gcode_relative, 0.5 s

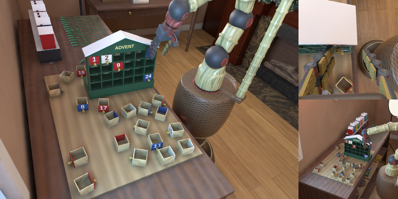R 336 -172 254, -16 -39 -91, -94 35 1, 59. Camera 1095 444 778, -58 -48 -65, -70 70 11

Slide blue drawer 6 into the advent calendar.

G91 G1 X18.1 Y39.2 Z-11.1 A0.1 B0.1 C11.2 S59.5
